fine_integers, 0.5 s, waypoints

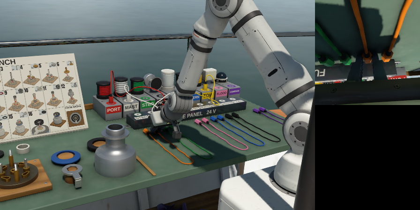R 624 138 866, 70 0 -71, 0 100 1, 17. Camera -517 771 1429, 82 -46 -34, -48 -88 3
62365,13750,86647,25,23613,71,1656

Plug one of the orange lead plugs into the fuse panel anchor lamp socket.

60697,13565,90812,-286,23296,192,11
